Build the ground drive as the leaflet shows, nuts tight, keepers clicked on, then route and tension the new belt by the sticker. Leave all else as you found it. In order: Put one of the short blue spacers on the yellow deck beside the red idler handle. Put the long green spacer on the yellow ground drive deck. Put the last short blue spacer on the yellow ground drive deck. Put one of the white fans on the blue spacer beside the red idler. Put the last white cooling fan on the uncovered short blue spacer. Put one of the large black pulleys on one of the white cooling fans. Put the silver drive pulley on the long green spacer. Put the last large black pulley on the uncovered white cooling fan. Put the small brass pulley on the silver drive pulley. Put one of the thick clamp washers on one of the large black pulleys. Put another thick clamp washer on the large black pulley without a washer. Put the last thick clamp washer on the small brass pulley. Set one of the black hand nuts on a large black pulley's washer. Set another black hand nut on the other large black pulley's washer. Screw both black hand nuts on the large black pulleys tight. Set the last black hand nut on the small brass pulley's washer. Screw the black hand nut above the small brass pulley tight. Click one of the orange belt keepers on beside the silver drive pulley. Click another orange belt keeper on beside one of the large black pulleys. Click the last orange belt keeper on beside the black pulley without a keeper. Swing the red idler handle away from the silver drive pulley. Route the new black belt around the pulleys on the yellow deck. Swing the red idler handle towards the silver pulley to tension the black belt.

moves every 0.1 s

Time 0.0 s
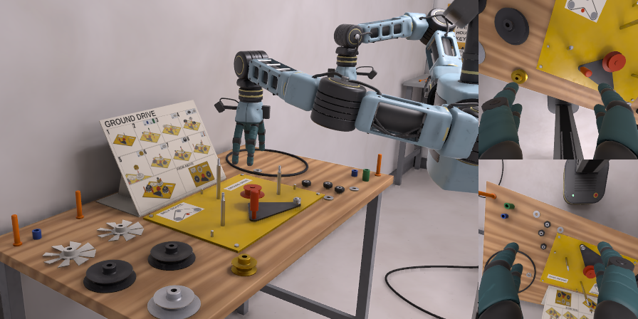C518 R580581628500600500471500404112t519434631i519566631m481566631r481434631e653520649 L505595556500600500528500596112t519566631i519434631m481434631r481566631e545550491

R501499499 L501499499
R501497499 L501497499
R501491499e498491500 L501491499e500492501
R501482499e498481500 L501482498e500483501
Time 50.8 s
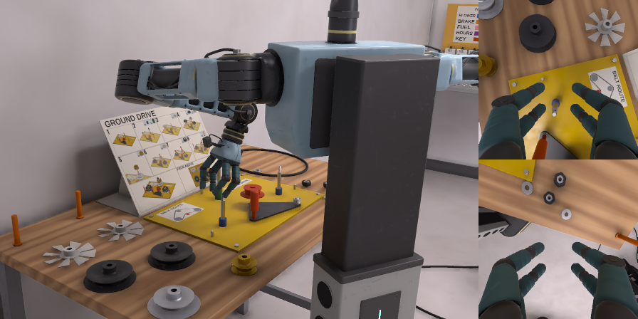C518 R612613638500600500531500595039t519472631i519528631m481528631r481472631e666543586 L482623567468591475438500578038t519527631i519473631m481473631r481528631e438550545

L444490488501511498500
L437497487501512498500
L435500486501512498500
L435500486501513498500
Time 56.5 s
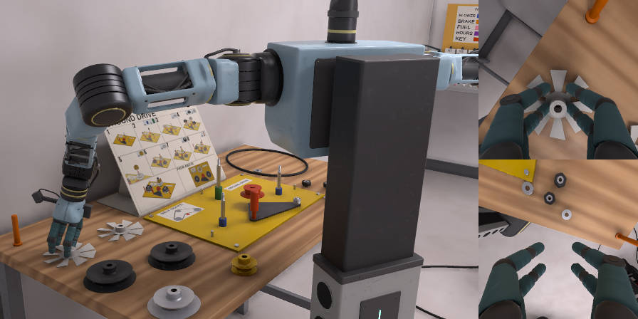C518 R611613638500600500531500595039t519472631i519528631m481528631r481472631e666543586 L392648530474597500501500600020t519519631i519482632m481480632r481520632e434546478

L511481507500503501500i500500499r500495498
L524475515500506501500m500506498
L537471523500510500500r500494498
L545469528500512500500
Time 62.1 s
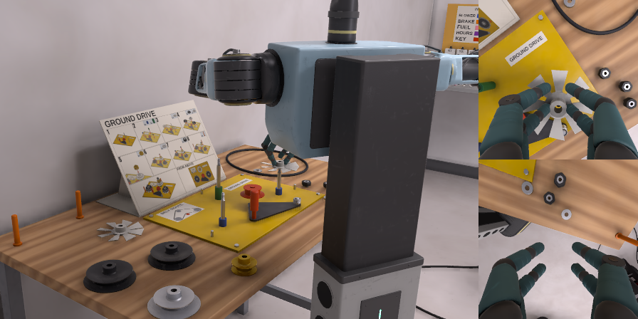C518 R612613638500600500531500595039t519472631i519528631m481528631r481472631e666543586 L532624634492597524595501531019t519518631i519482631m481481631r481519631e478553575

L500533499
L500538498
L499537498
L499530498r500482494
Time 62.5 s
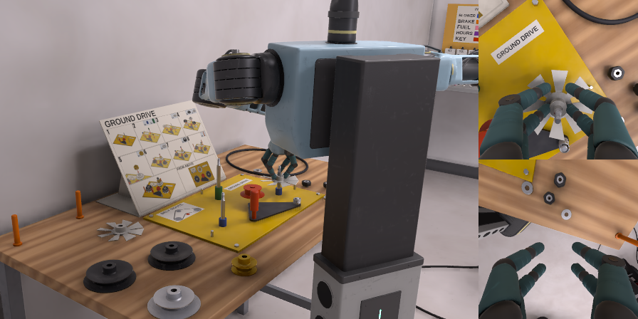C518 R612613638500600500531500595039t519472631i519528631m481528631r481472631e666543586 L533636634491597524595501531019t519518631i519482631m481481631r481519631e481559574

L499519498
hold
Lm500517493
hold
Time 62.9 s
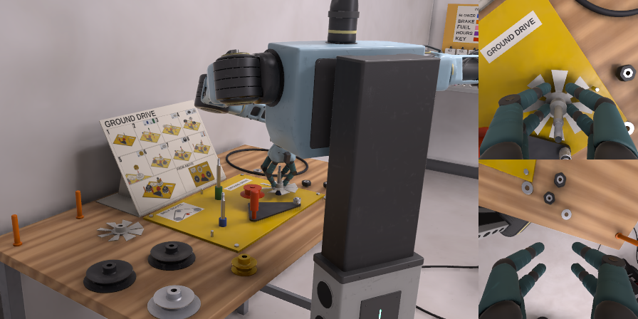C518 R612613638500600500531500595039t519472631i519528631m481528631r481472631e666543586 L533641634492597524595500531019t519518631i519482631m481481631r481519632e482561574

L500500499
Lr500481493
hold
Lt500508501i500492501m500509495r500490495
Lt500508500m500508495r500491495
Lt500507500i500493500m500507495r500493495
Lm500506497r500494496
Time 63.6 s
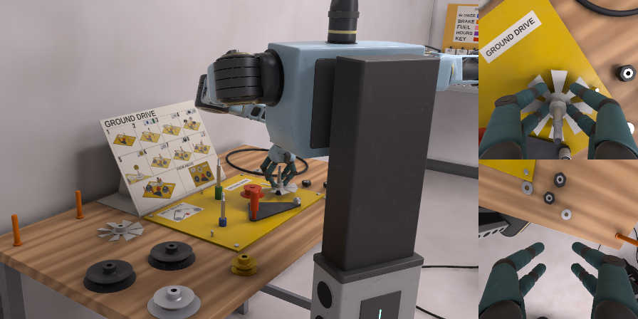C518 R612613638500600500531500595039t519472631i519528631m481528631r481472631e666543586 L533641634492597524595500531032t519524631i519476631m481480630r481519630e482561574

Lm500505498r500495497
Lm500504498r500496498
Lm500503499r500497499
Lm500501499r500498499
Lm500501500r500499500
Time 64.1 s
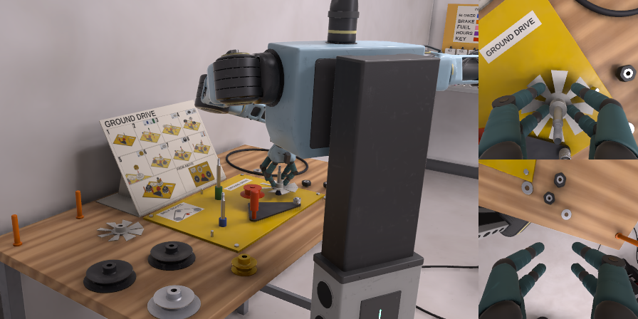C518 R612613638500600500531500595039t519472631i519528631m481528631r481472631e666543586 L533641634492597525595500531036t519526631i519474631m481480629r481520629e482561574

Lm500500501r500501500
Lm500499501r500502501
Lm500498501r500502501
Lm500497501r500503501
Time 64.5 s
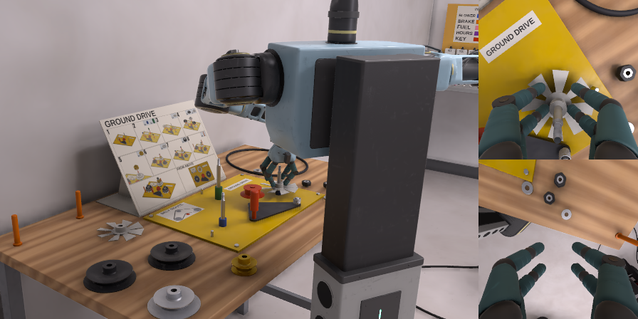C518 R612613638500600500531500595039t519472631i519528631m481528631r481472631e666543586 L533641634492597524595500531036t519526631i519474631m481479630r481521629e482561574

Lm500496501r500504501
L499498499t500502500i500499500m500495501r500505501
L499491498
L499481498t500501500
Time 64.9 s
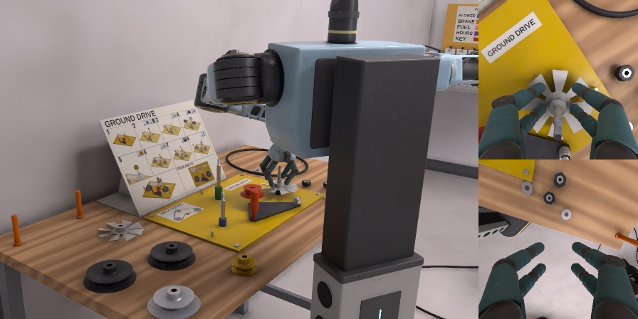C518 R612613638500600500531500595039t519472631i519528631m481528631r481472631e666543586 L533640634492597524595500531038t519527631i519473631m481474631r481526631e482561574

L499464498
L498450498
L493443494500497500500
L485446487500493500500
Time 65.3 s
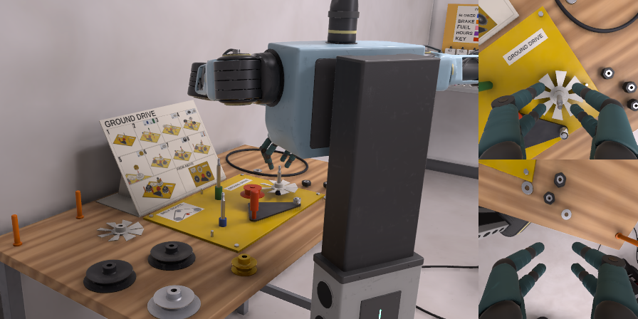C518 R612613638500600500531500595039t519472631i519528631m481528631r481472631e666543586 L532626634492596525595500532038t519527631i519473631m481473631r481527631e478553574

L472461475500485500500
L460477466500477500500
L451491459500472500500
L447497457499469500500
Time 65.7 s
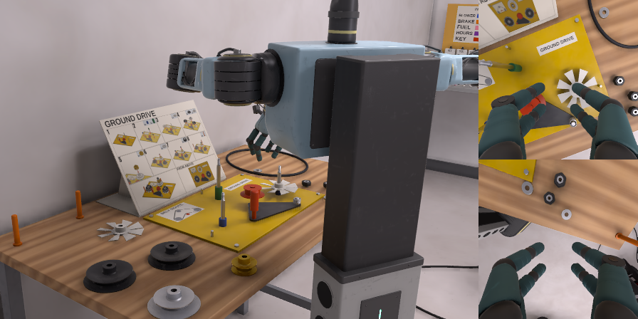C518 R611613638500600500531500595039t519472631i519528631m481528631r481472631e666543586 L518615622486596523583499556038t519527631i519473631m481473631r481527631e464548570

L446500456499469500500
L446500455499469500500
L446500454499469500500
L446501454499469500500
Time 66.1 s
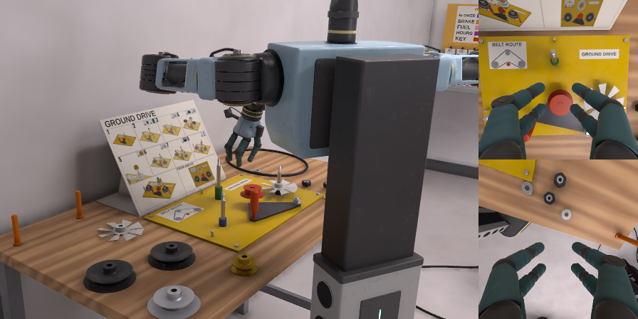C518 R612613638500600500531500595039t519472631i519528631m481528631r481472631e666543585 L499615608480596516558498581038t519527631i519473631m481473631r481527631e449547559

L446501455499469500500
L445501455499469500500e467496456
L445501455499469500500
L445501455498469501500
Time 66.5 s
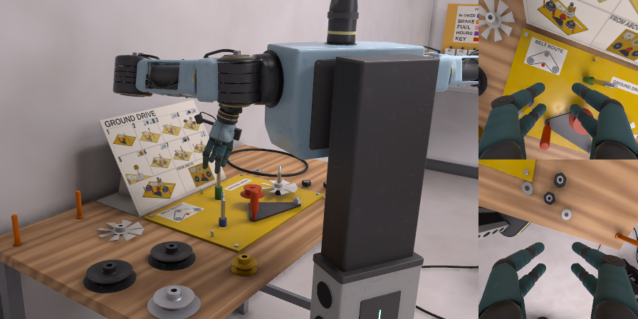C518 R611613638500600500531500595039t519472631i519528631m481528631r481472631e666544585 L480615594476597508526498597038t519527631i519473631m481473631r481527631e437546544

L446501454498469501500
L446501454499469500500
L446501455499469500500
L445500455499469500500
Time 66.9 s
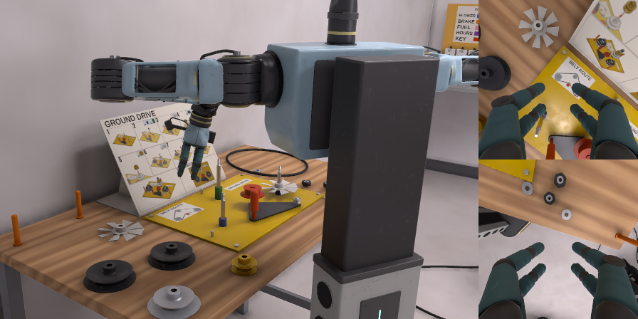C518 R611613638500600500531500595039t519472631i519528631m481528631r481472631e666544585 L462615579475597498490499599038t519527631i519473631m481473631r481527631e429546524

L445501455499468501500
L444503456499468501500
L444508460499468501500
L443515466499468500500
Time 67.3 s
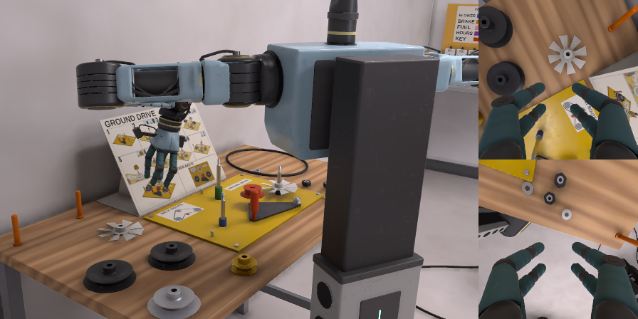C518 R611613637500600500531500595039t519472631i519528631m481528631r481472631e666544585 L443617565477597489454499589038t519527631i519473631m481473631r481527631e427546504

L442524475499468500500e502497478
L443532483499468500500e501499494
L446537490500469501500e500504506
L452540494500472501500e499508512
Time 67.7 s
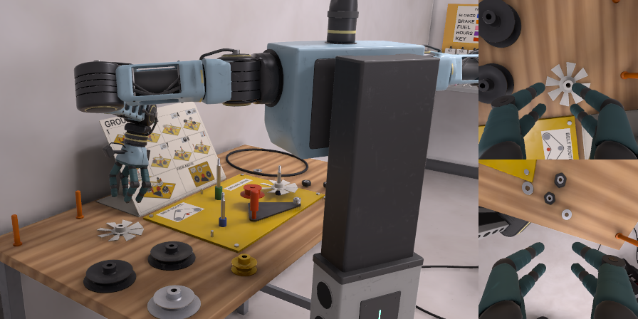C518 R611613638500600500531500595039t519472631i519528631m481528631r481472631e666543586 L424628560484597481425501566038t519527631i519473631m481473631r481527631e428546499

L466536496500481501500e499509513
L481530497e499507512
L493518498e499503509
Le500503504
